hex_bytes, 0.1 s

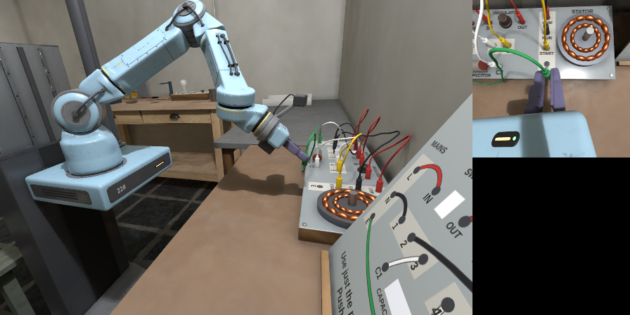R 136 192 492, 74 64 -20, -16 -13 -98, 11. Base. Camera 304, -2 35 94, 100 7 0

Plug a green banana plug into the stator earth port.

8137E083C7DA8668AFFFF800800800
